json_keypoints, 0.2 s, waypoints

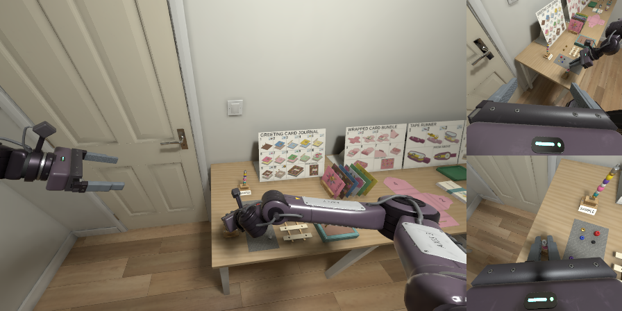R 476 -47 149, 58 25 -78, 40 -92 0, 12. L 497 278 419, 39 -68 -62, -88 -47 -5, 110. Base. Camera 140 -10 734, 77 -11 -63, -14 -99 0
{"right": {"points": [406.1, -77.4, 242.1, 469.5, -32.8, 149.1, 482.1, -62.2, 149.1]}, "left": {"points": [450.2, 358.9, 493.4, 439.8, 247.3, 415.6, 554.6, 308.0, 421.8]}, "base": [0.0, 0.0, 0.000]}

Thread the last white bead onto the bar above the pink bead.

{"right": {"points": [406.4, -78.6, 205.1, 471.7, -38.6, 112.2, 479.8, -56.9, 112.2]}, "left": {"points": [449.8, 358.1, 493.7, 439.5, 246.6, 415.7, 554.3, 307.2, 422.2]}, "base": [0.0, -0.4, 0.001]}
